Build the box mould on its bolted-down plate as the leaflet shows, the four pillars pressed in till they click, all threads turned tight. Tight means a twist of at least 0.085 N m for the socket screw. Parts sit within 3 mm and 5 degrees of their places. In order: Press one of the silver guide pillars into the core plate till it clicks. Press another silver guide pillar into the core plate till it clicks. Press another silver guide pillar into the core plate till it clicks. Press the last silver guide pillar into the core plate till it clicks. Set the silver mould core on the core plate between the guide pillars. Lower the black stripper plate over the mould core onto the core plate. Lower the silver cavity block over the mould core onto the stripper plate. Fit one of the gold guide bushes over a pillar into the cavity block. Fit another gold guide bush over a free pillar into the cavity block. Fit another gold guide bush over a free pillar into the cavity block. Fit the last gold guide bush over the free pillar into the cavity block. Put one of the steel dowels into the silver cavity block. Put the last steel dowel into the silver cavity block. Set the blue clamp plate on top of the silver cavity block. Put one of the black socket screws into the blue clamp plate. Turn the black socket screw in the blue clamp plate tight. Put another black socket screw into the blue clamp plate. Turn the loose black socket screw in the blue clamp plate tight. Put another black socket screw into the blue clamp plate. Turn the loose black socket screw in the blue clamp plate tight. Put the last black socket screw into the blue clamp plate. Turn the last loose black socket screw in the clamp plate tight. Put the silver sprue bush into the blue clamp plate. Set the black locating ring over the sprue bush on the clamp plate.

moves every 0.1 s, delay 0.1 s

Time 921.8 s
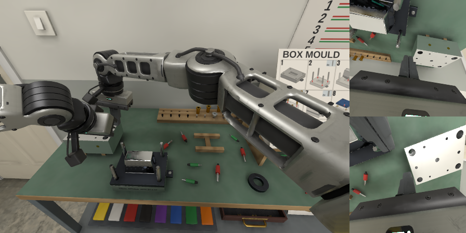C537 R449588351487599498401487511000e520530317 L452582332502584555400498507000e395522256 E479536

L473500484499500498500
L459500496498501496500
L451500504498502495500
L449500509498501495500
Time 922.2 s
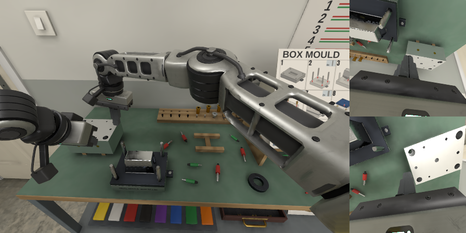C537 R449588351486599499401487511000e520530317 L441582322505584554400502507000e387523244 E479536

R501500500501498502500 L451501516498501496500
R501499500503496503500 L454503522499501496500e496506493
R501499500503495503500 L458504530499501495500
R500499499503495503500 L462505535499501495500
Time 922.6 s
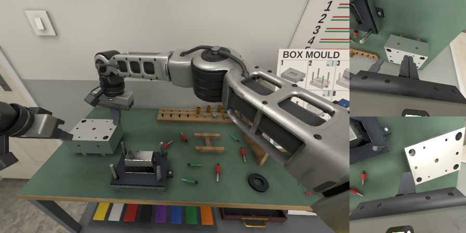C537 R449588351484599501402484508000e523529318 L420583328513585551401509509000e383527235 E479536

R500499499502495504500 L467506540499502496500
R500499500502495503500 L472507541499502497500
R500499500502497502500 L479510534499501497500
L485512523499500498500
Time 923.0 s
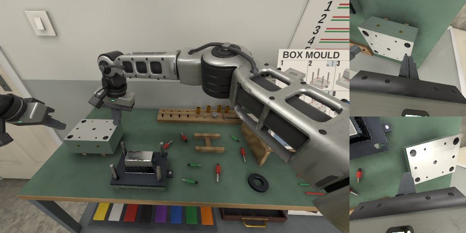C537 R450587351479598503402479500000e527528320 L405586344520585549402517511000e387533246 E479536

L492509512
hold
hold
hold
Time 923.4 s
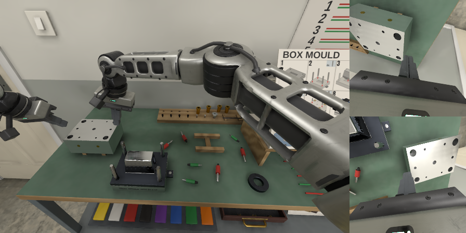C537 R449587351478598504402478499000e528528320 L401589350522585548402519511000e390536252 E479536

hold
R502513499498501499500 L501510502501500501500e501502501
R503525499496501499500 L501521503503501501500e500507501
R502530500497501499500 L500526502
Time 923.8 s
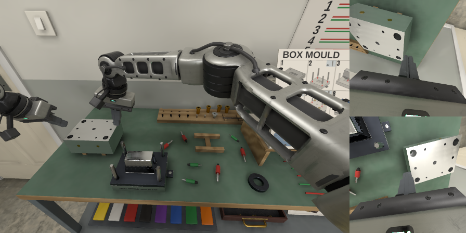C537 R450589351479598503402479500000e527529321 L401590351521584549402518511000e390536252 E479536

R500526501 L499523501
R500518500 L500516500
R500507501 L501506500
R497501500 L504501500
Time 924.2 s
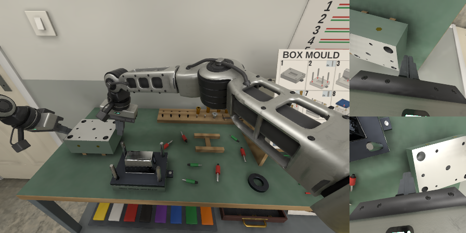C537 R450600350480598501402480501000e526535320 L401600351521584551402517512000e391541253 E479536

R494500499 L506500499
R493500500 L507500500
R493500500 L506500500
R493500500 L507500500
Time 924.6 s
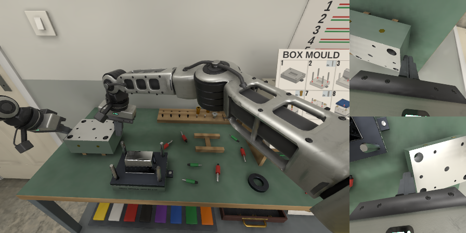C537 R448600350480598501402480501000e524536320 L403600351521584551402517512000e391541253 E479536

R491500500 L509500499
R489500500 L511500500
R487500500 L514500500
R486500499
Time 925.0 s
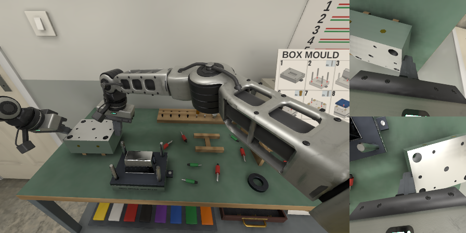C537 R448600351482598501402482501000e521536318 L403600351519584551402516510000e390540252 E479536

hold
hold
R487498498 L515498501
R487495498 L515495501
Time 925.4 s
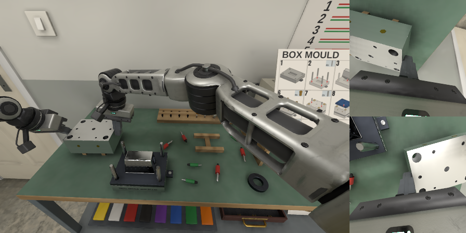C537 R448600351484599501401484501000e520537318 L403600351517584551402515509000e390540252 E479536

R487490498 L515491501
R487486498 L515487501500503497500
R487484498 L515485501
R488482498 L517482501
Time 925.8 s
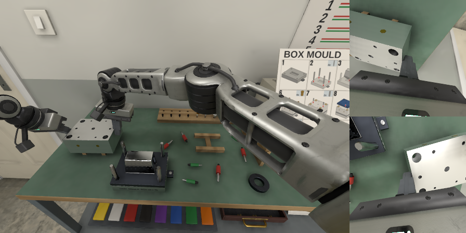C537 R448600350485599500401485501000e520536317 L403600350517585550401514509000e390539251 E479536

R489475497 L517475501
R489465497 L517466501e500487500
R491457496 L519458500e500481499
R494454494 L522455498
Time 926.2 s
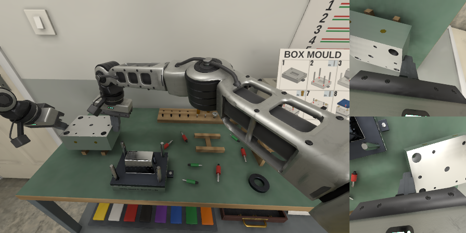C537 R448594350485599500401485501000e520533316 L403594350517585549401514509000e391536251 E479536

R500455490 L528456494
R506459486 L534459490
R512465482 L540465486
R516471479 L544471483
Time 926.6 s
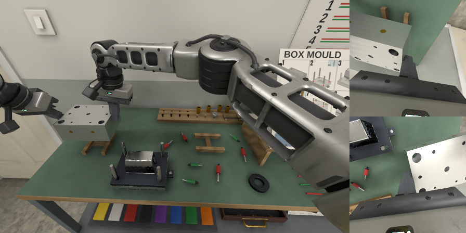C537 R452580348485599501401485501000e527524319 L407580348516585549401514508000e390528249 E479536

R519477477 L546478480
R520481477e538484504 L548482479e497488491
R521483477e538484501 L548483479
R521483477e536488500 L548483479
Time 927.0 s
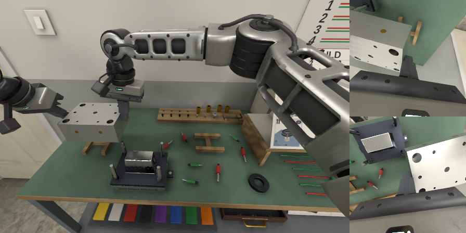C537 R462575341485599501401485501000e543518322 L418574341516586549401514508000e388523244 E479536

R520483477 L547483479
R520482477 L547483479
R520483477 L547484478
R520483478 L547484478
